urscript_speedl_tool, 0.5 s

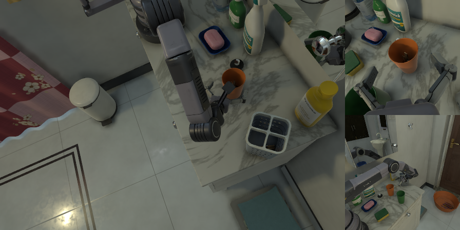R 37 663 341, 35 49 80, 92 -1 -40, 92. Camera 1597, -18 91 37, 98 20 0

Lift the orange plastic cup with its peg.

speedl(in_tool([-0.017, -0.001, 0.074, 0.00, 0.00, 0.00]), a=5)
rq_move(0)
